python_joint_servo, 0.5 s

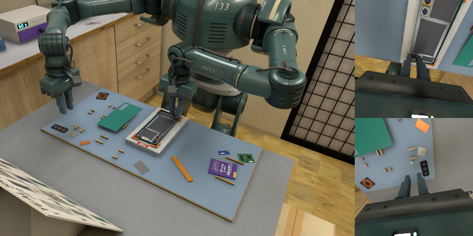R joints 78 50 -80 93 -98 92 -47, 497 -266 71, 0 0 -100, 100 0 0, 18. L joints 83 21 -94 122 81 -88 -79, 307 23 54, 0 0 -100, 0 -100 0, 15. Torso joints 438. Base. Camera 996 342 616, -72 -33 -61, -46 88 8
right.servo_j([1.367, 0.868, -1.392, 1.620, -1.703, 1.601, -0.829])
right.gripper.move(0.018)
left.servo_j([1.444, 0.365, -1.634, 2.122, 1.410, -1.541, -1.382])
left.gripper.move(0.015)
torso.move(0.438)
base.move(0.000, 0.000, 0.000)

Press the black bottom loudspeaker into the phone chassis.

left.servo_j([1.441, 0.368, -1.637, 2.121, 1.404, -1.537, -1.386])
left.gripper.move(0.010)
